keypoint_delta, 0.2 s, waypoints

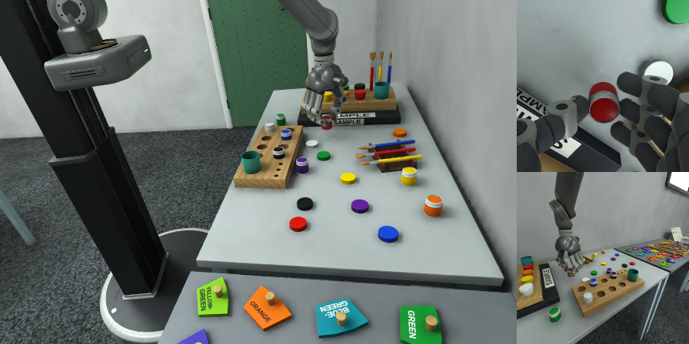R 165 453 1016, 1 100 0, -91 1 -41, 29, tips 0 -26 175, 30 23 177, 0 27 178, -30 21 177. Base. Camera 530, -8 53 84, 99 14 0

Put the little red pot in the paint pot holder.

R467477481486500492512500507t500504499i500501500m500492498r500500500
